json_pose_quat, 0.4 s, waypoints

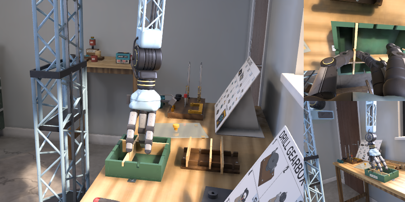R 382 -428 57, 1 -13 -99, 1 -99 13, 3, tips 0 -14 176, 30 99 175, 0 13 179, -30 96 175. Camera 607 -1576 516, -17 95 -26, 98 18 2
{"arm": {"position": [0.382, -0.428, 0.057], "rotation": [0.063, 0.998, 0.007, 0.003], "gripper": 0.003, "thumb": [0.000, -0.014, 0.176], "index": [0.030, 0.099, 0.175], "middle": [0.000, 0.013, 0.179], "ring": [-0.030, 0.096, 0.175]}}

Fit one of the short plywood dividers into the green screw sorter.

{"arm": {"position": [0.382, -0.429, 0.057], "rotation": [0.060, 0.998, 0.007, 0.006], "gripper": 0.012, "thumb": [0.000, -0.019, 0.176], "index": [0.030, 0.107, 0.170], "middle": [0.000, 0.018, 0.178], "ring": [-0.030, 0.105, 0.171]}}
